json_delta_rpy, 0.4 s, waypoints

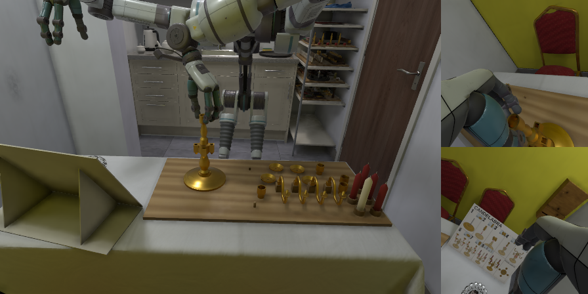R 605 -511 487, 0 0 -100, 100 0 0, 119, tips 21 -14 152, 30 130 154, 6 130 155. L 620 -85 260, 1 -1 -100, -57 -83 0, 30, tips 21 -33 153, 34 -84 155, 9 -83 155. Base. Camera 1419 96 565, -88 -13 -46, -16 99 1

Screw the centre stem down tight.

{"right": {"position": {"x": -1.0, "y": 1.0, "z": 1.4}, "rotation": {"roll": 0.0, "pitch": -0.1, "yaw": 0.0}}, "left": {"position": {"x": -0.6, "y": -0.1, "z": -0.1}, "rotation": {"roll": 0.4, "pitch": 0.1, "yaw": -0.1}, "grip": 0.21, "thumb": {"thumb_x": 0.0, "thumb_y": -3.5, "thumb_z": 0.0}, "index": {"index_x": 0.0, "index_y": 4.0, "index_z": 0.0}, "middle": {"middle_x": 0.0, "middle_y": 3.0, "middle_z": 0.0}}, "base": {"forward": 0.1, "left": 0.1, "turn_left": 0.0}}
